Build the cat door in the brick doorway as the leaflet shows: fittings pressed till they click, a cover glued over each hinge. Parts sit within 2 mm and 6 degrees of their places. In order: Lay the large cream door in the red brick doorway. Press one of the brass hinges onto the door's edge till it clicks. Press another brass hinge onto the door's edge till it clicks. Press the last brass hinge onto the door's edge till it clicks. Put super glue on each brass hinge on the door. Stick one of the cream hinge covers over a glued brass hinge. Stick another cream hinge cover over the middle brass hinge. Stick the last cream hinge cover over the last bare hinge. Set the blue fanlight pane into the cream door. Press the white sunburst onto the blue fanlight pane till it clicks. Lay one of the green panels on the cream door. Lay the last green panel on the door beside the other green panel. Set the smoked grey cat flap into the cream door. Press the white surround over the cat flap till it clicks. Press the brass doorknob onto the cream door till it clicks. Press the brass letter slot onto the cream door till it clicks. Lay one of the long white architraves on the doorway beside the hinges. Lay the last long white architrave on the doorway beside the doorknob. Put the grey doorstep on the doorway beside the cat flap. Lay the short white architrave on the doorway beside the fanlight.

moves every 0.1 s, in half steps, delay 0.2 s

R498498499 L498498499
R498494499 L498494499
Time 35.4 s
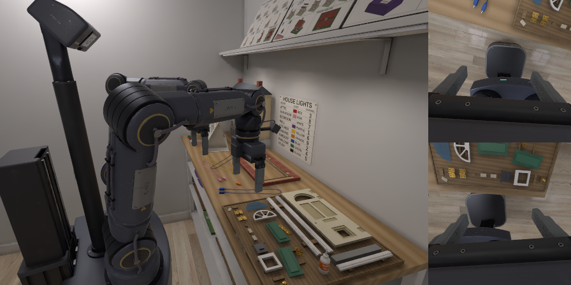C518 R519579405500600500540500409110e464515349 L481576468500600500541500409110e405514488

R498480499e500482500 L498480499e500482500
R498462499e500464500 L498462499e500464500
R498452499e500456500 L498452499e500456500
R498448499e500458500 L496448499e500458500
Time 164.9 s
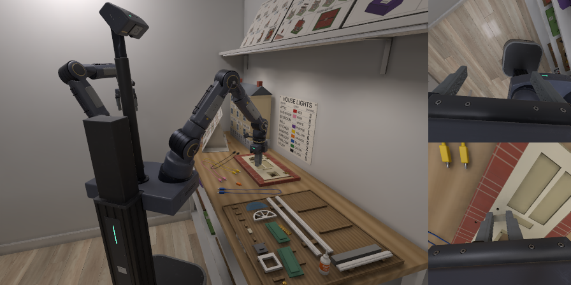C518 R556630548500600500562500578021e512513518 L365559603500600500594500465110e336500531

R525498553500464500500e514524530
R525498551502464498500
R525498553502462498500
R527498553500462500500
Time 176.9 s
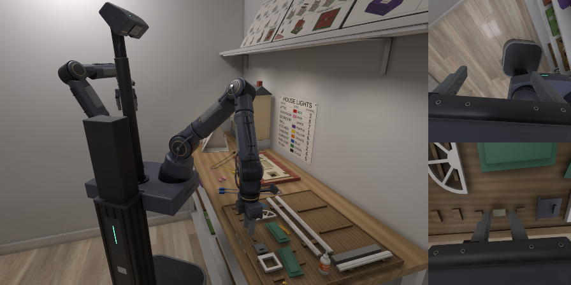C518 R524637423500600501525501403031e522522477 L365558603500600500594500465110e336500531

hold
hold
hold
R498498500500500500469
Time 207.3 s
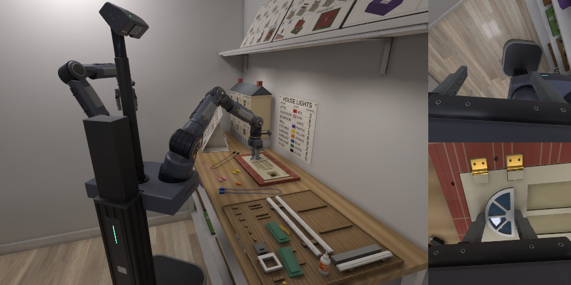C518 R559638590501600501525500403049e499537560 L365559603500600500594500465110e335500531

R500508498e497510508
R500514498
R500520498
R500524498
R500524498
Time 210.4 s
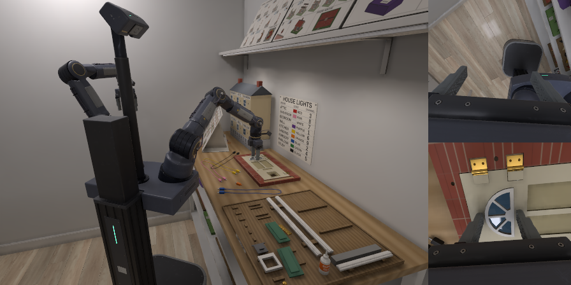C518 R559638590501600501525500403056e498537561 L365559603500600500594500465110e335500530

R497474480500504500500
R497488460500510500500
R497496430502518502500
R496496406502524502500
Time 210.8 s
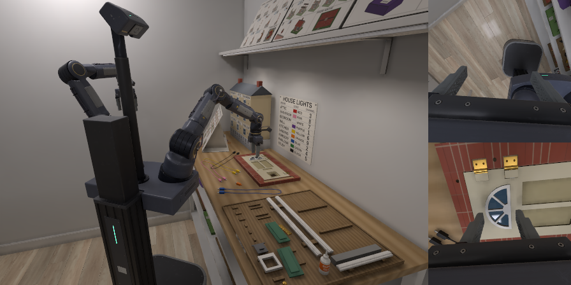C518 R559631589501600501524500403047e497533559 L365559603500600500594500465110e335500530

R494498394502526500500e499462464
R492498392502526500500e501464462
R491498388502526502500e508464457
R493498390502526502500e512468456
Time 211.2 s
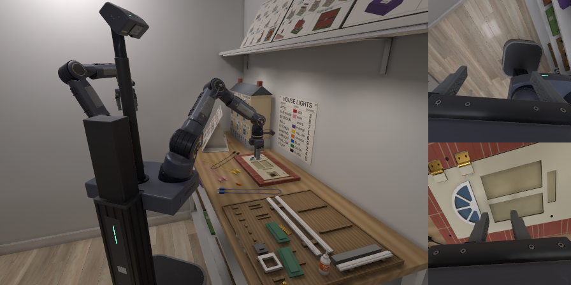C518 R558631570501600502507502400036e497525552 L365559603500600500594500465110e335500530

R493498390502528500500e512472456
R493498390502528500500e514474454
R493498388502528500500e517478449
R494498392502526500500e518482451
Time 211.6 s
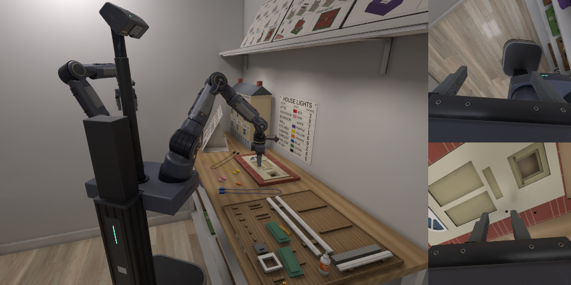C518 R557631546501600504487504401036e500517542 L365558603500600500594500465110e335500531

R491498390502526500500
R494498392502526500500
R493498388502528500500
R493498388502528500500
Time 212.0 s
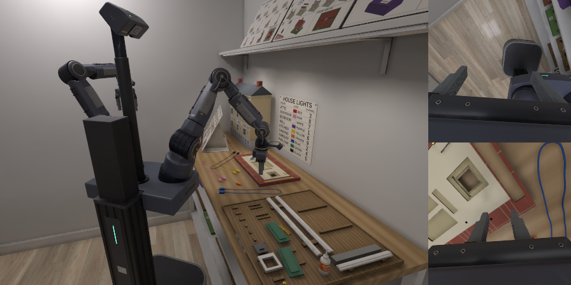C518 R555630522502600506467506406036e504513530 L365558603500600500594500465110e335500531

R493498390502528500500
R493498388502528500500e525504458
R493498388502528500500
R493498390502526498500
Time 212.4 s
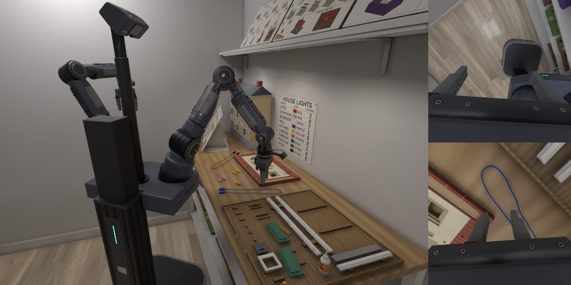C518 R554630498504600507447508415036e509511518 L365558603500600500594500465110e336500531

R494496392502526498500
R493496390500528498500
R494498392500526498500
R494500392502526498500
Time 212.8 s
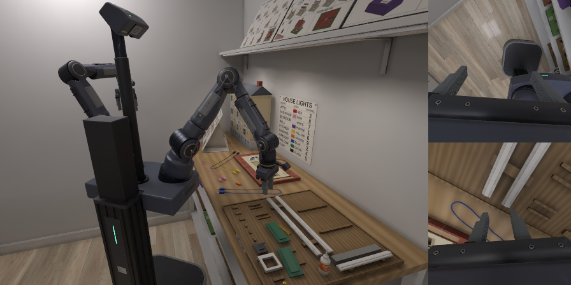C518 R553630470507599508429511430036e517514506 L365558603500600500594500465110e336500531

R494498392502528498500e543538460
R493498390502528498500
R493498390502526498500
R493498390500526498500
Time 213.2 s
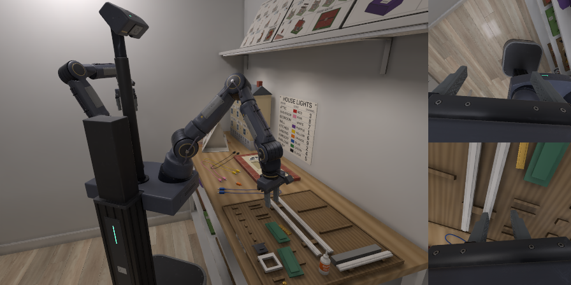C518 R551630449510599507418512445036e523520499 L365558603500600500594500465110e336500531

R494498392500526498500
R494498392502526498500
R491498390502528498500
R491498390499528496500e513554430
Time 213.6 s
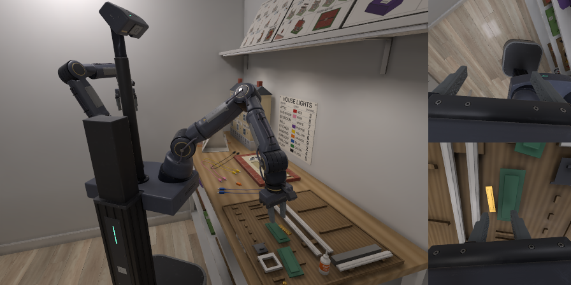C518 R550630425512599506408514463036e530529486 L365558603500600500594500465110e336500531

R494496394499526496500
R495496402499524496500
R494498426500518498500
R496500454500512498500
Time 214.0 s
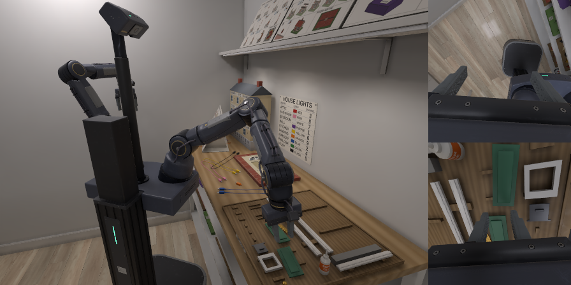C518 R549629401515599505403516482036e533541470 L365558603500600500594500465110e336500531

R499498480
hold
hold
R498498502
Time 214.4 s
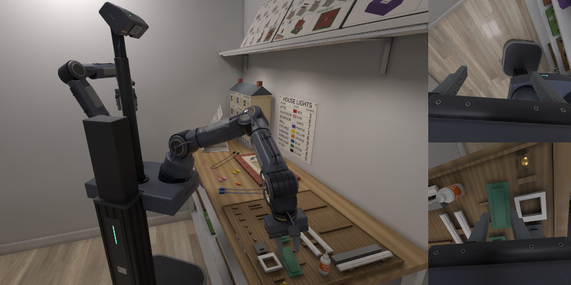C518 R549629389517599503402517492036e532546461 L365558603500600500594500465110e336500531

hold
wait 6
R498498502
R499498504
hold
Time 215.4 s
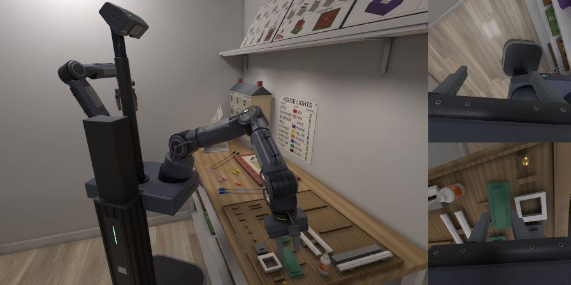C518 R548629389517599503402517492036e532546461 L365558603500600500594500465110e336500531

hold
hold
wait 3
R500512500502500500496
R502524500
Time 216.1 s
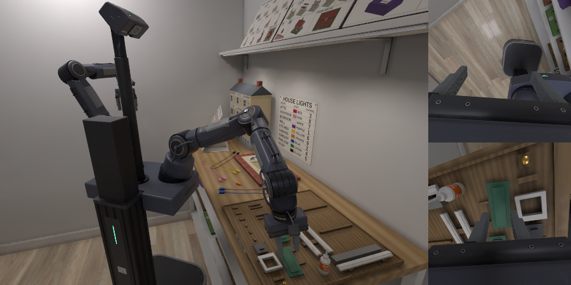C518 R549629390517599503402517492036e532546462 L365558603500600500594500465110e336500531

R502528500502498500500
R502526502
R502522502
R502514502
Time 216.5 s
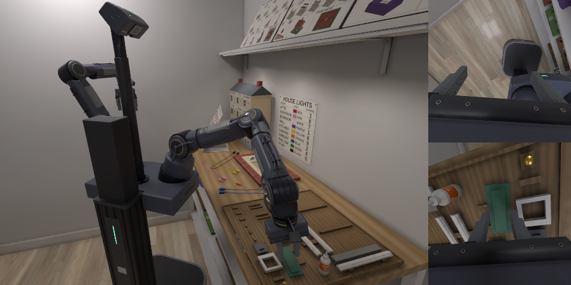C518 R549635389517598505402517491032e532550460 L365558603500600500594500465110e336500531

R500508502
R500504502
hold
hold
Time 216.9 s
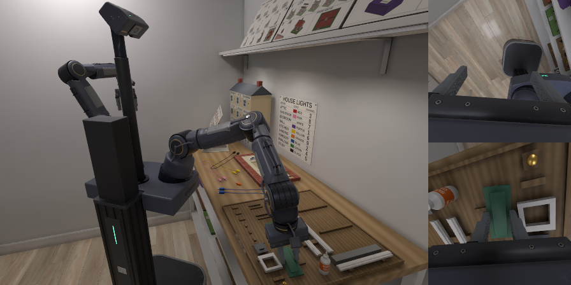C518 R550638390517598505402517491032e533551459 L365558603500600500594500465110e336500531

R498500500500500500467
hold
hold
hold
hold
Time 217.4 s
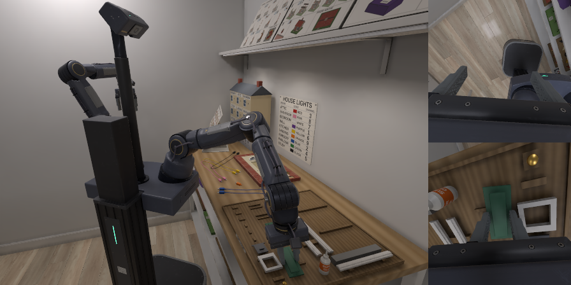C518 R550638390517598505402517491032e533551459 L365558603500600500594500465110e336500531

hold
hold
hold
R498486502
R498474502
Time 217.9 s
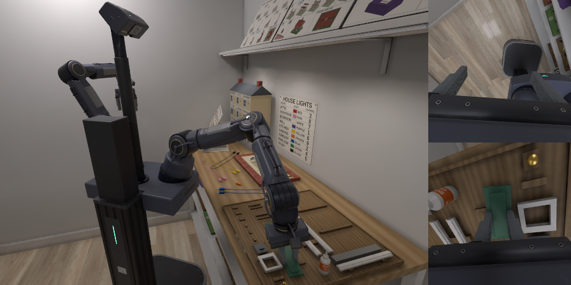C518 R550638390517598505402517491025e533551459 L365558603500600500594500465110e336500531

R498462500e499488508
R498456502
R500466512500494500500
R499482526500488500500
